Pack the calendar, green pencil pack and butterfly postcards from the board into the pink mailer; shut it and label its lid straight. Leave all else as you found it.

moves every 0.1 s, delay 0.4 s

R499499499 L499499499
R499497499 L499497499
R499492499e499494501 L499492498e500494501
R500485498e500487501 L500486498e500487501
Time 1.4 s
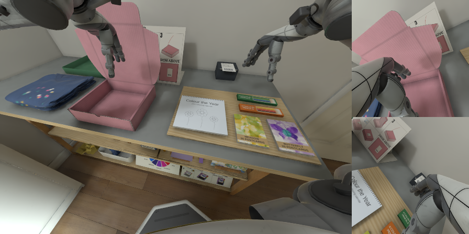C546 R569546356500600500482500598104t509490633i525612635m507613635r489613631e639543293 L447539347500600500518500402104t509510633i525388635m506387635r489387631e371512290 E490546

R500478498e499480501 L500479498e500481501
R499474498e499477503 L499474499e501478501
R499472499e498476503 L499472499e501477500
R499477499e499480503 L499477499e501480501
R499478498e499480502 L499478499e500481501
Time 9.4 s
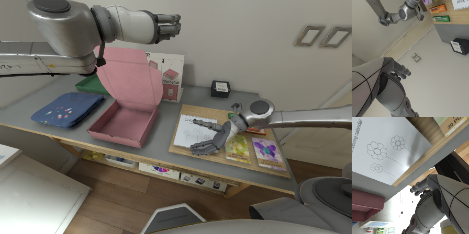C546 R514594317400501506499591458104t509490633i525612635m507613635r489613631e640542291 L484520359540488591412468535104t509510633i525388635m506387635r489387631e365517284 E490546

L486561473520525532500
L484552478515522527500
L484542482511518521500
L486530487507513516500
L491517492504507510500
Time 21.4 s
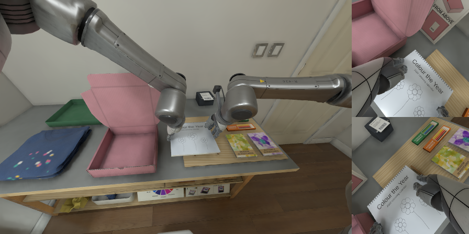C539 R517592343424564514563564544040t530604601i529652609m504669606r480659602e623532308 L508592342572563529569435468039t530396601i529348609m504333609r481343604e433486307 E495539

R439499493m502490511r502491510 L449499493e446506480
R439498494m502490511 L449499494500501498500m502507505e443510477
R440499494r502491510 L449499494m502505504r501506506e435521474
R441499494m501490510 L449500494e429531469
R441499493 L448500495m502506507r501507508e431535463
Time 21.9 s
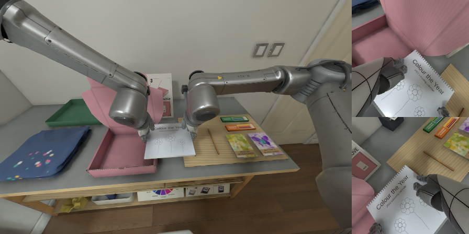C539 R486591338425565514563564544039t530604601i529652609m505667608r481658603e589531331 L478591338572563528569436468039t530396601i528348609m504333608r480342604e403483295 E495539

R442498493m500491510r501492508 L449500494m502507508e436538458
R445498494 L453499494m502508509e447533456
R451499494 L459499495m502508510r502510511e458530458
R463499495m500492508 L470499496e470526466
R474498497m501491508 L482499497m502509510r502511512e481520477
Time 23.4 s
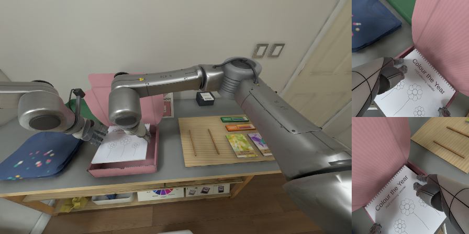C539 R442591334425565514563564544039t530604601i529652609m505666609r481657604e543532337 L433591333571564528570436469038t530396601i528348609m505334609r481343605e357507260 E495539

R496532505 L506532505e506510524
R496528502r502491509 L505529502e506509522
R496522499m501489512 L506522500
R496517498 L506517499
R496512498m501490511r502491509 L507511499
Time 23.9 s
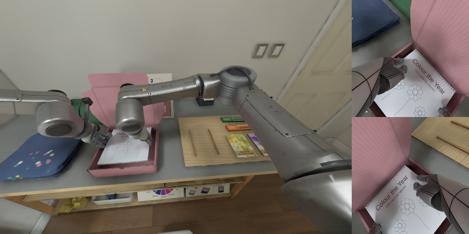C539 R442602338425565514563564544039t530604601i529652608m505667609r481658604e543538338 L433602337572564528570436468038t530396601i528348609m505334610r481344605e358509267 E495539

R496508499m501491509 L507508499m501509509r501510510
Rm501490510
R496500498
Rm501489511
hold
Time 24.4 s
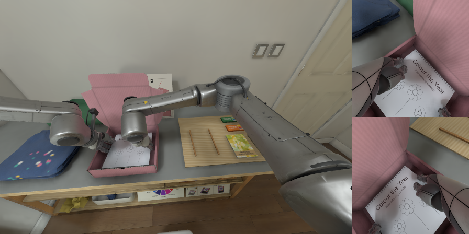C539 R442613339425565514563564544039t530604601i529652608m505666610r481657605e542546338 L433613338571564528570436468038t530396601i528348609m505334610r481344605e360513275 E495539

hold
R497498498 L506500499
R498498498m501489510 L504500498
R500498499r502492509 L502499498r501510509
R502498499 L501499498
R504497499m501490509 L500497498
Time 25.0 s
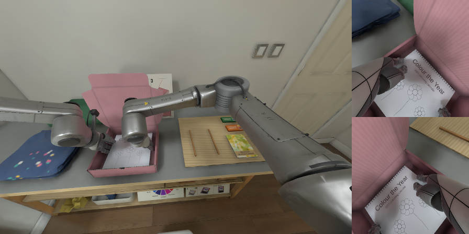C539 R442613339425565514563564544038t530604601i529652608m505666610r481656605e542546338 L433613338571564528570436469038t530396601i528348609m505334610r481344606e360513275 E495539

R505494499r502493507 L499495498m502506506r501507506
R504487499r502493506 L499488497r501505505
R503479497m500494506r502495504 L500480496m501503503r501503504
R502468494m500496504r501497502 L500468494r501502503
R504458492m499498502r501499501 L500458491m501502502r500502502
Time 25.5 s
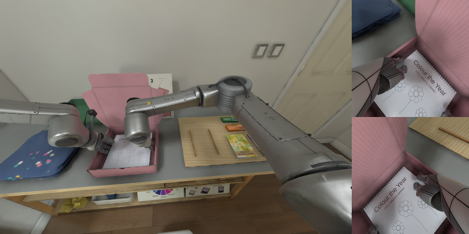C539 R444613339424564514562564544036t530604601i529652608m505660615r482652611e545546339 L431612338572563528569435468036t530396601i528348609m505339615r481349610e359514272 E495539

R509452489m499498502 L496453487m500501501r500503502e490492462
R515451487i500499500m500499501r500506495 L490452484r500502501e488496455
R522456487500499499500m500507493r498508492 L484456483500501501500m499495495r500494494
R527462489500499497500i500504495m500509491 L478462484499502503500m499494494
R529473493501498493500i501506493r499503496 L477472488499503507500m499495495r499494494
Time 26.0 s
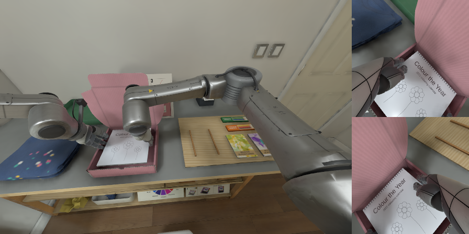C539 R446598336424563513561565544034t530604601i529652608m505657619r483648614e547539338 L429598335573563528569435468035t530396601i528348609m506341617r482350612e356511262 E495539

R529483497501498489500m500503497 L479482493499504511500
R527492501501497485500 L482490497500504515500
R526497503501496483500i500499500 L484494498499505518500
R525499503501496482500i500499500 L485496498499505519500i500501500
R525500502501497482500 L485497499499505519500i500497496
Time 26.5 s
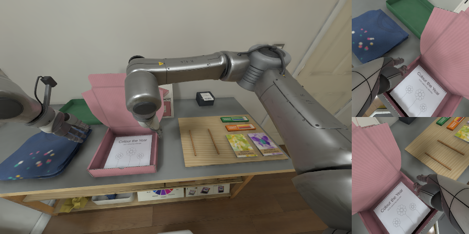C539 R459579332429570513566559547038t530604601i529653608m505665611r481656605e557523336 L418579328567570526574441466038t530396601i528348609m505334611r481344606e350512240 E495539

R524500502501497481500i500505494 L485497499499505520500
R524501503501496481500e493485495 L485497499500505520500
R524501503501496482500e491480492 L485498499500505520500i501496495
R524500502502496482500e491476490 L485498498499504519500e508487512
R524500502502497482500e489475489 L485498498499504519500
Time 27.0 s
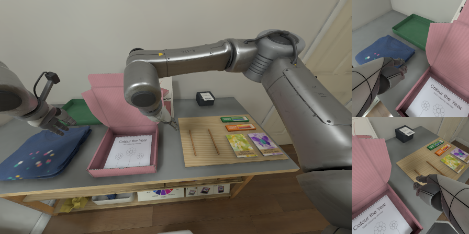C539 R472579333451586511577538552037t530604601i528649611m505665610r481657605e557517334 L409578327546586520585464461037t530396601i528349610m504334611r481344605e352509242 E495539

R524501502501497481500e487475488 L485498498499505520500i500501500
R524501502501496481500e485476487 L486498499499505520500
R524501502501496482500e484477487 L486498499500504519500i500497495
R523501502501497483500e483479487 L486499499500504518500
R521502501501497484500e482482488 L487499498499504517500
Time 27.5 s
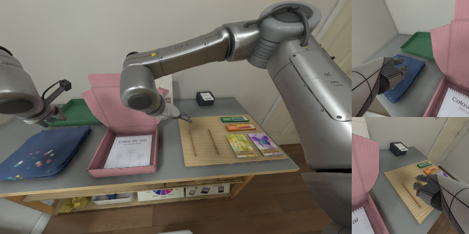C539 R485581335480597511581510558038t530604601i528652608m505665610r481657605e553506330 L399578327516597516588493453038t530396601i529348608m504334611r481344605e355504247 E495539

R517501501501497487500e484486489 L490499498499503514500
R512500500501498491500e487490492 L494499499500502510500
R507500500501499495500e492495496 L498499499500501506500
L500499499
hold
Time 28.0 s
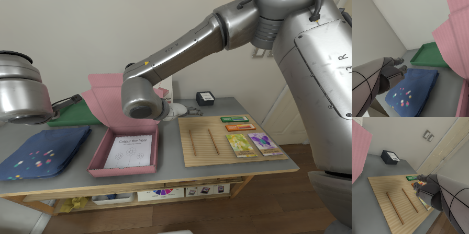C539 R498582337512599513576483563038t530604601i528652608m505665610r481657605e544492322 L389577327484598515581522446038t530396601i528348609m504334611r481344605e358500253 E495539

Ri500499500
hold
Ri501504495
R502499499i501506493
R503499499 L502499499
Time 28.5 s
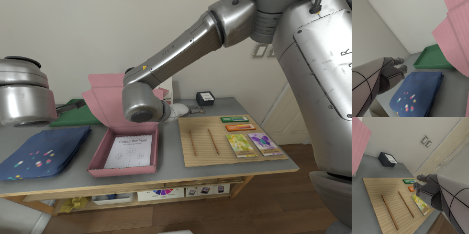C539 R500582337516598513574479564038t530604601i528651609m505665610r481657605e542491320 L388577327479597515580526445038t530396601i528348609m504334611r481344605e359499255 E495539

hold
Ri500499500
L502498499
hold
Ri501505494 Lt500501502i500501500
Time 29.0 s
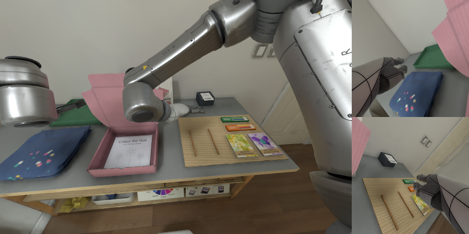C539 R500582337516598513574479564038t530604601i529653608m505665610r481657605e543491320 L389578327479597515580526445038t530396601i528348609m504334611r481344605e359499255 E495539

L501499499t495521520i499502501m500501500r501500500
Lt486563535i498505502m501508503r502502501
Ri500504495 Lt481604526i497504500m502516504r505505502
Lt482614498i498506500m502519501r506511503
Lt488583480i499503498m501510497r505506500
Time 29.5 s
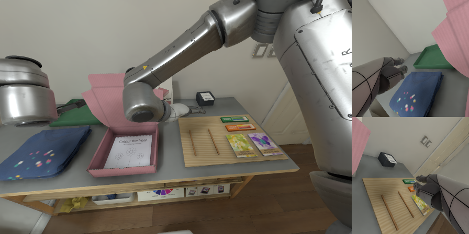C539 R500582337516598513574479564038t530604601i529651610m505665610r481657605e543491320 L389577327479597515580526445041t529400607i528351612m504335611r481344605e359499255 E495539

Li500501499r503502498
Ri500499500 Lt498516489i500500499m500502498r501503499
hold
Ri501504496 Lm500502500
Rt499496505i500505494
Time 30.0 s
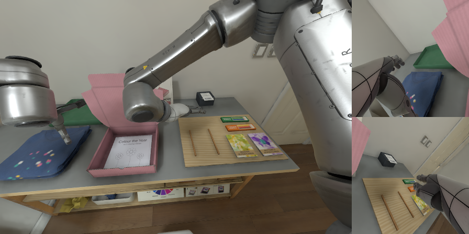C539 R500582337516598513574479564038t530604601i528652608m505665610r481657605e543491320 L389577327479597515580526445104t506534619i525358612m506355612r488353608e359499255 E495539

Rt492467526i499503496m500497502r501499501
Rt484423535i497495501m501490503r503496502
Rt480387518i497495501m501486502r505495501
Rt483392491i498492501m501482499r506489502
Rt490429479m501489498r504494500
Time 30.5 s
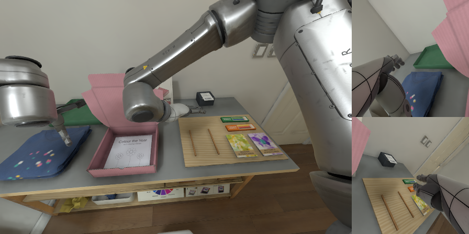C539 R500582337516598513574479564045t528596610i528651609m505664611r481656605e543491320 L389577327479597515580526445104t506538616i525358612m506357612r488357608e359499255 E495539

Rt496468482
Rr501498500
Rt500496496
hold
R502500499i500498502m500497502r500497503 Lt500498501i500502502m500502502r500501502
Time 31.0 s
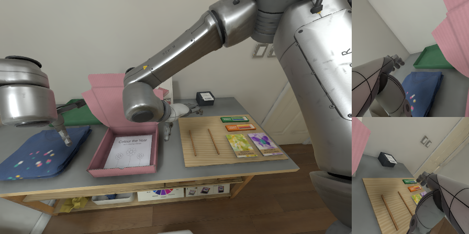C539 R500582337516598513574479564104t506465619i525642611m506643613r488646608e543491320 L389577327479597515580526445104t506538616i525358612m506357612r488357608e359499255 E495539

R508501503500499500500t500504503i500495506m500494506r500494506 L500499499t501494504i500505505m500505505r500505506
R517503509499496501500t501508505i500492508m500491508r500491508 L499500499500501500500t500493508i500508508m500508508r500508508
R529506517498493501500t501509509i500490509m500490509r500489509 L498501500t501489509i500510510m500510510r500510509
R538508523498491501500t501512509i500489509m500489509r500489509 L497501501499501499500t501488506i500511509m500511509r500511509
R545510527498490501500t501512507i500489509m500489509r500489508 L495500501499501499500t502488505i500511509m500511509r500511509
R547510529498489502500t501511505i500489508m500489508r500489508 L494501501500501499500t501492503i500511508m500511508r500511508e493510493
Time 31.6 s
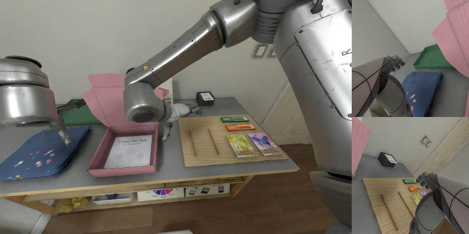C539 R502583339516598514573479565104t506463616i525639615m506639616r489639613e547491321 L388577327479597515580526445104t506534619i525361615m506361615r488360612e359499254 E495539

R548510530498489502500t501507503i500489507m500489507r500489507e559507492 L494501501500502499500t500497501i500511507m500511507r500511507e493511494
R549510530498489501500i500489507m500489506r500489506e557508489 L494501501i500512506m500511506r500511506e494510495
R549510530498489501500t500501500i500489505m500489504r500489504e556512487 L494501501499501499500t500499499i500511505m500511504r500511504
R548510530498488502500t500503501i500489503m500489502r500489502e554513484 L494502501499501499500t500497501i500511503m500511502r500511502
R549511531498488502500t501505503i500489501m500489500r500489500e551514481 L494501501t501493504i500510501m500511501r500510501
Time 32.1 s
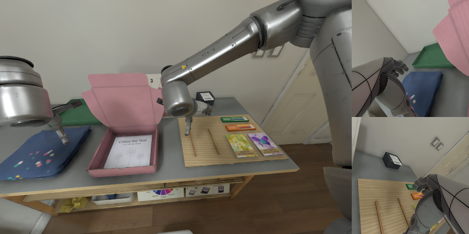C539 R520587351512599511563484576104t507479627i525624628m506624629r489623625e569493321 L386578327481597514579524443104t508519628i525376628m506376629r489376625e357502252 E495539

R549510531498489502500t501507503i500491500m500489500r500490500 L494501500500501499500t501491505i500509500m500510500r500509500
R549510531498489502500t501508503i500491500m500489500r500490500 L494502501500502499500t501489503i500509500m500510500r500510500
R549510531498488502500t501510502i500491500m500489500r500490500 L494502501499502499500t502490502i500509500m500510500r500510500
R549511531498488502500t501510501i500494500m500495500r500495500 L494501501t501492500i500510500m500511500r500511500
R548510531499489502500t502510500i500495500m500496500r500496500e525516486 L494501501500501499500t501492500i500510500m500511500r500511500
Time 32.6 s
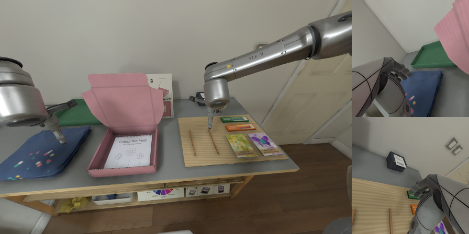C539 R547594369507599508544490589101t508486631i525604635m506604635r489603631e602500312 L382580329483598513578521441101t508513631i525396635m506395635r489395631e353506247 E495539

R548510531499489502500t502510500i500496500e520516490 L493501501500501499500t501491500i500511500m500511500r500511500
R547511531498489502500t502510500e517519494 L493502501499501499500t502490500i500511500m500511500r500510500
R546513531498488502500t500504500i500497500m500498500e514523498 L494502501499501499500t502489500i500511500m500511500r500510500
R543517530499488502500t500513500i499491500m500495499 L495501501t502489500i500505500m500505500r500505500
R535523526500488502500t500502500i500501500m500499500 L496500500500501500500t502489500i500505500m500505500r500505500
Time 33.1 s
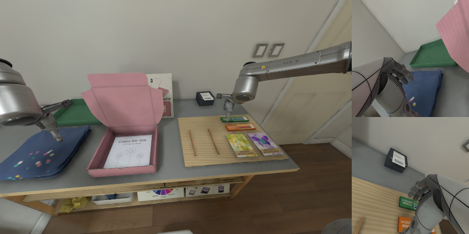C539 R571600385503600503524496597075t511502634i525593635m506592635r489593631e618509303 L378581330485598512577519439070t511498634i525411635m506412635r489412631e352508244 E495539

R527528522501488501500t500501500i500503500m500501500 Lt502489500i500504500r500504500
R518526516502490501500 L499500499t502489500
R510519510502493501500 Lt500493499i499505499m500503499
R504510505m500501500 Lt500501500i500501500m501500500
R500503501501499500500 Lt500500501i500499500
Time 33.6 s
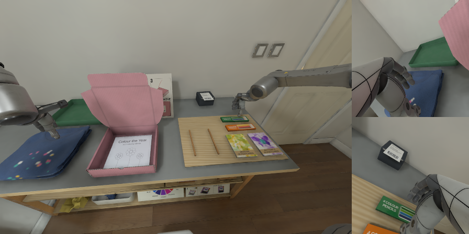C539 R592610400501600499502501600059t512513634i525588635m506589635r489592631e624524304 L375582330486598511576518437041t513481634i525424636m506425635r489424631e351510242 E495539

Lt500495500i500502500m500501500
Lt501483496i499508498m499504499
Lt500498500i500499500m499500500
Lt499504501m500498501
R499499500
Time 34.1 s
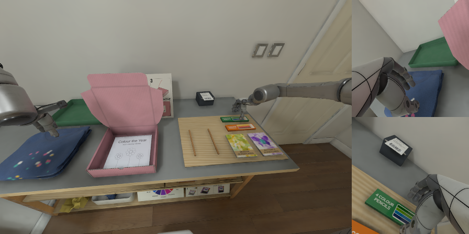C539 R596617404500600500494500600063t512511634i525591635m506591635r489592631e625530305 L375582330486598511576518437032t514475634i525427635m507426635r489426631e351510242 E495539

R498498500 L499499499
hold
hold
hold
R499506499
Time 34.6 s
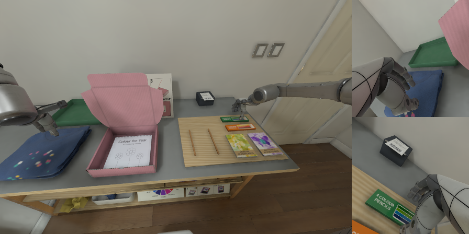C539 R596617404500600500494500600063t512511634i525591635m506591635r489592631e625530306 L375582330486598511576518437028t515471634i525427635m506427636r489426631e351510242 E495539

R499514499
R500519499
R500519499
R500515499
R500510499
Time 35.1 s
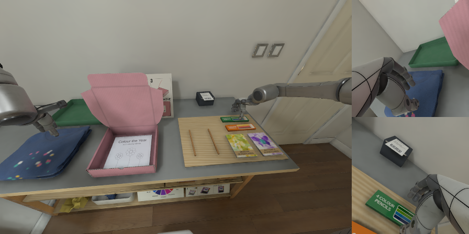C539 R595619405500600500494500600063t512511634i525591635m506591635r489592631e624531307 L375582330486598511576518437029t515472634i525427635m506426636r489426631e351510242 E495539

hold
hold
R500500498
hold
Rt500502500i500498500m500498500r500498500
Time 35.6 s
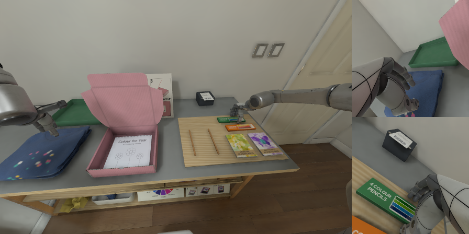C539 R595627405500600500494500600063t512511634i525591635m506591635r489592631e624535308 L375582330486598511576518437029t515472634i525427635m506426636r489426631e351510242 E495539

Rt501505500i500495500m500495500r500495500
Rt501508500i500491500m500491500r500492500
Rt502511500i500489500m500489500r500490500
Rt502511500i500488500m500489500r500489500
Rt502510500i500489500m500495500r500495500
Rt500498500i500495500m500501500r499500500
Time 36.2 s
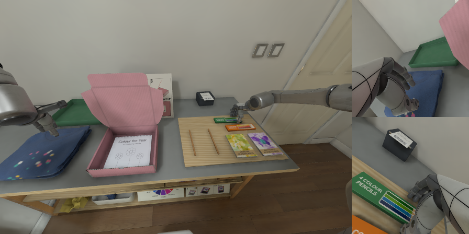C539 R595627405500600500494500600059t512513634i525589635m506588635r489588631e624535308 L375582330486598511576518437029t515472634i525427635m506426636r489426631e351510242 E495539

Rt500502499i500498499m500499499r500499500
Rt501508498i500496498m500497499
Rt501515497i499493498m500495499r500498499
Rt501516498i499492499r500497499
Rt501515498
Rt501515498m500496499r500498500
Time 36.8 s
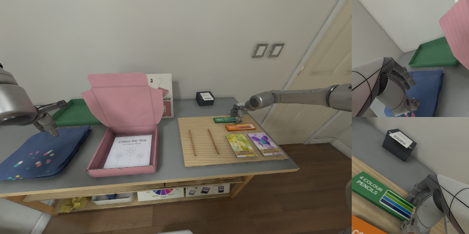C539 R595627405500600500494500600044t513519634i525578635m506579635r489579632e624535308 L375582331486598511576518437029t515472634i525427635m506426636r489426631e351510242 E495539

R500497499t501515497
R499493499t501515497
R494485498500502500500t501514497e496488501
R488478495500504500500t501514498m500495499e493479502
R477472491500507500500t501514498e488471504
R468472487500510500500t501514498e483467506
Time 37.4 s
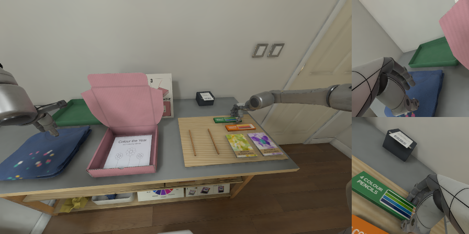C539 R595626404500600500494500600041t514521634i525577635m506578635r489579631e624534308 L375582330486598511576518437029t515472634i525427635m506426636r489426631e351510242 E495539

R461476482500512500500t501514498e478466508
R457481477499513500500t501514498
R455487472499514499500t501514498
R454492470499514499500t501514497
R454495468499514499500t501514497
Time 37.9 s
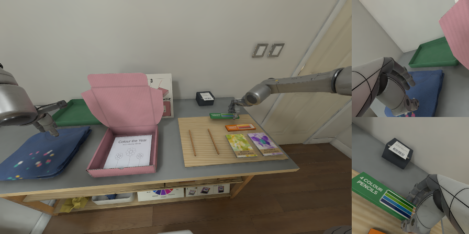C539 R583614399499600501508499600041t514520634i525577635m506578635r489578631e618519309 L375582330486598511576518437029t515472634i525427635m506426636r489426631e351510242 E495539

R454495468499514500500t501514498
R454495467499513500500t501514498
R454496467499513499500t501514498e463489519
R454496467499514499500t501514498e458490521
R454496467499514500500t501514498e456493520
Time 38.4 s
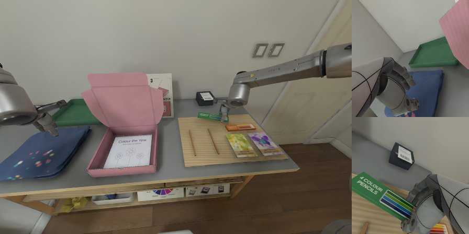C539 R560610384500600501533499595041t514520634i525577635m506578635r489578631e606508314 L375582330486598511576518437029t515472634i525427635m506426636r489426631e351510242 E495539

R454496467499513500500t501514498e455494518
R454496467499513500500t501514498
R454496467499514500500t501514498
R454496466499514500500t501514498
R454497467499513500500t501514498
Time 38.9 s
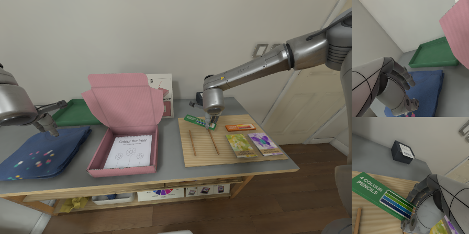C539 R539608369500600501553499585041t514520634i525577635m506578635r489578631e591504321 L375582330486598511576518437029t515472634i525427635m506426636r489426631e351510242 E495539

R455497467499513500500t501514498
R454497468499514500500t501514498e448504506
R454496470499514500500t501514498e448505503
R452497476499514501500t501514498e449509502
R450497484499515501500t501514498e450513501
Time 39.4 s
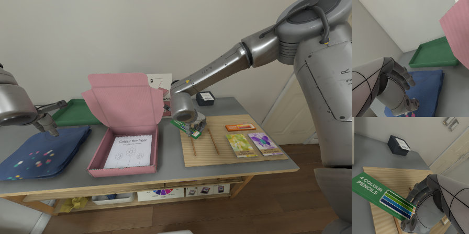C539 R515606352500600501572499570041t514520634i525577635m506578635r489578631e566503327 L375582330486598511576518437029t515472634i525427635m506426636r489426631e351510242 E495539

R448499492499516501500t500514498e450517500
R447500498499517501500t500514498
R446500501500517501500t500514497
R447499502500517501500t500514497
R450499502500516501500t500515497
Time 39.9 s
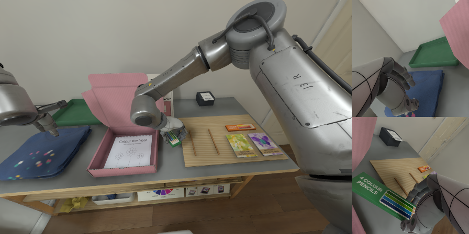C539 R487605341501600500589499545041t514520634i525577635m506578635r489578631e534507328 L376582331486598511576518437029t515472634i525427635m506426636r489426631e352510242 E495539

R455500502501515501500t500514498
R465500501501511501500t500514498
R477500501501507501500t500514498
R490499500t500514498
R498499500t500514498 L502499499
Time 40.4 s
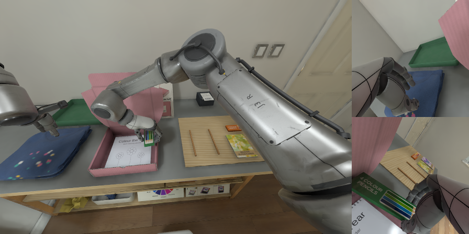C539 R460605341501600499599499516041t514520634i525577635m506578635r489578631e510520324 L376583330486598511576518437029t515472634i525427635m506426636r489426631e352510243 E495539

Rt500514498
Rt500514498
Rt500514497
Rt500514497
R502499499t500514497
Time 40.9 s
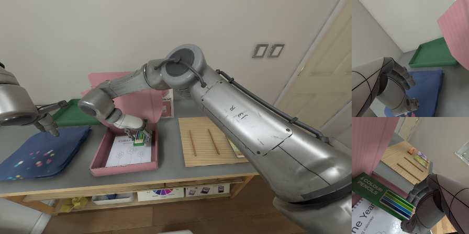C539 R454605342501600500600499510041t514520634i525577635m506578635r489578631e504524322 L376583331486598511576518437029t515472634i525427635m506426636r489426631e352510243 E495539

Rt500514498
R502499499t500514498
R502499499t500514498
Rt500514498
Rt500514498
R501505501t500514498
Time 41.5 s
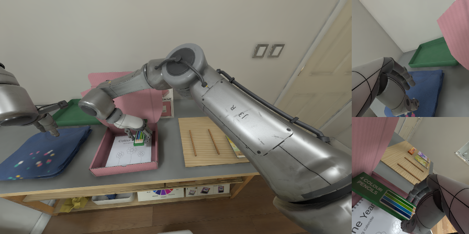C539 R454605342500600500599500510041t514520634i525577635m506578635r489578631e505524322 L376583330486598511576518437029t515472634i525427635m506426636r489426631e352510243 E495539

R500515504500499500500t500515498
R499527508500498500500t500515498
R498536510500497500500t500514497e494536503
R499537509t500514497e498542505
R500530505500498501500t500514497e499534504
R501520501t500514497
